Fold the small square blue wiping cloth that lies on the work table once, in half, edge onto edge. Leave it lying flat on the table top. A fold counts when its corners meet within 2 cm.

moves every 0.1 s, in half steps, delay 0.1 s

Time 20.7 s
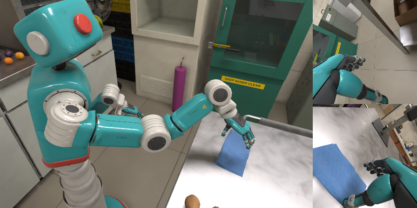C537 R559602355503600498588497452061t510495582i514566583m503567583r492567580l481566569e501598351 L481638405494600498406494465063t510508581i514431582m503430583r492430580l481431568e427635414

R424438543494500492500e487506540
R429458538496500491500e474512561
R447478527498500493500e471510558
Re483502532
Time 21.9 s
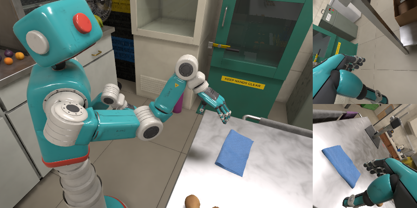C537 R545592363509599495588490453061t510495582i514566583m503567583r492567580l481566569e496601363 L481638405494600498406494465063t510508581i514431582m503430583r492430580l481431568e426635414

hold
hold
hold
hold
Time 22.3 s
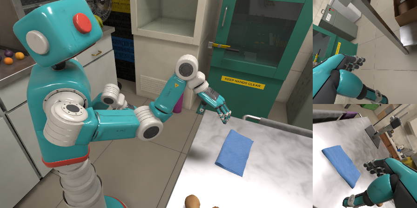C537 R545592363509599495588490453061t510495582i514566583m503567583r492567580l481566569e496601363 L481638405494600498406494465063t510508581i514431582m503430583r492430580l481431568e426635414

done
